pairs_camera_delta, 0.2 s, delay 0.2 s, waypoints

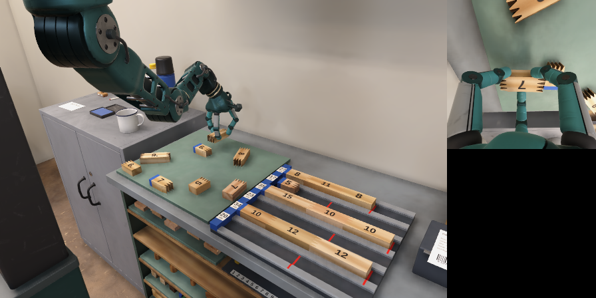R -10 -59 1210, 5 88 47, -95 18 -24, 44, tips 0 -29 151, 23 13 151, -29 17 152. Base. Camera 579, -5 -89 -46

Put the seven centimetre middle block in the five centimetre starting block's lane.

position x=+59 y=-2 z=-46 rotation rx=+0.7 ry=+12.1 rz=+6.2 grip=-14 thumb thumb_x=+0 thumb_y=+4 thumb_z=-1 index index_x=-5 index_y=-4 index_z=-2 middle middle_x=+12 middle_y=-7 middle_z=-4 | base forward=+0 left=+0 turn_left=+0.0
